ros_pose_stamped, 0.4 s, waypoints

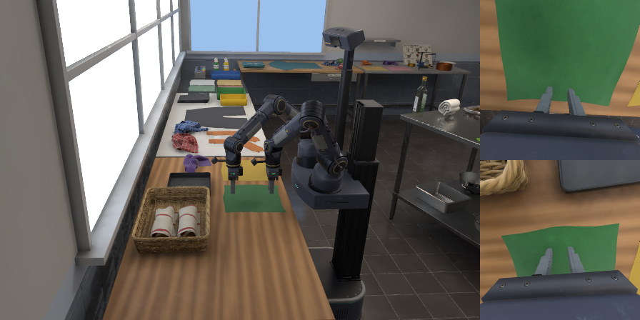R 505 148 48, 0 0 -100, -4 -100 0, 30. L 323 154 48, 0 0 -100, -4 -100 0, 29. Base. Camera 616 1813 905, -8 -92 -39, -100 8 2
right_pose: {position: {x: 0.5047, y: 0.1475, z: 0.0479}, orientation: {x: 1.000, y: -0.019, z: 0.000, w: 0.000}}
right_gripper: {position: 0.0296}
left_pose: {position: {x: 0.3232, y: 0.1539, z: 0.0478}, orientation: {x: -1.000, y: 0.019, z: 0.001, w: 0.001}}
left_gripper: {position: 0.0295}
base: {forward: 0.0000, left: 0.0000, turn_left: 0.000}

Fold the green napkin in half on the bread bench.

right_pose: {position: {x: 0.5050, y: 0.1457, z: 0.0130}, orientation: {x: 1.000, y: -0.019, z: 0.000, w: 0.000}}
left_pose: {position: {x: 0.3230, y: 0.1526, z: 0.0134}, orientation: {x: -1.000, y: 0.019, z: 0.002, w: 0.000}}
